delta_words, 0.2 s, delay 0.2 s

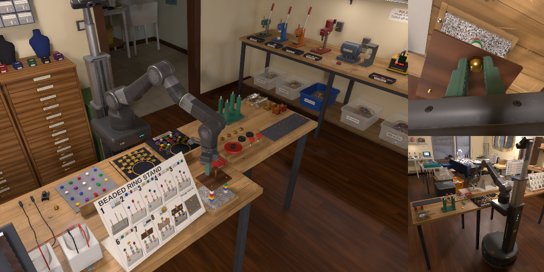R 30 930 1080, 0 100 0, 34 0 94, 19. Base. Camera 1065, 1 56 83, 100 -1 0

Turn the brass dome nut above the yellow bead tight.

R right 0 cw 6 open 15 B500500500
